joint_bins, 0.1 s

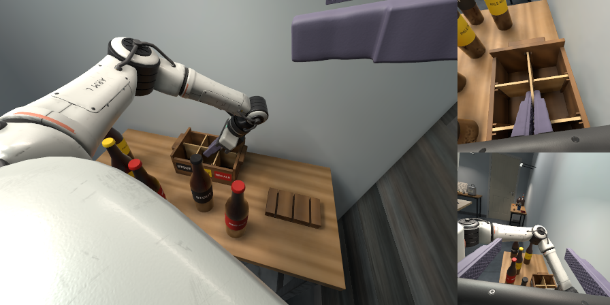R joints 65 -6 -15 109 -91 92 -12, 330 107 1333, -19 96 -22, 97 22 9, 128. L joints 91 40 -119 83 -99 96 158, 448 408 865, -25 55 -80, 91 41 0, 3. Torso joints 392. Base. Camera 132 51 1361, 53 44 -73, 63 -77 0

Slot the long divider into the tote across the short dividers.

128 128 128 128 128 128 128 255 128 128 128 128 128 128 128 34 128 128 128 128
